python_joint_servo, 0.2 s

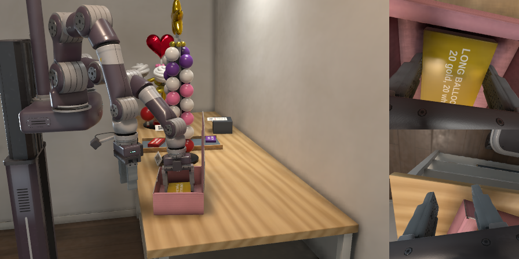R joints 56 7 66 87 0 20 -75, 235 -446 138, 0 0 -100, -34 94 0, 50. L joints -51 96 -9 42 0 47 -50, 417 -252 21, 4 -5 -100, 98 -18 5, 84. Torso joints 787. Base. Camera 229 -1518 572, 19 95 -25, 98 -19 -1
right.servo_j([0.969, 0.115, 1.147, 1.521, -0.008, 0.354, -1.311])
right.gripper.move(0.050)
left.servo_j([-0.890, 1.671, -0.152, 0.732, -0.001, 0.826, -0.867])
left.gripper.move(0.084)
torso.move(0.787)
base.move(0.000, 0.000, 0.000)

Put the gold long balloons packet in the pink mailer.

left.servo_j([-0.887, 1.663, -0.147, 0.744, 0.007, 0.812, -0.874])
left.gripper.move(0.094)
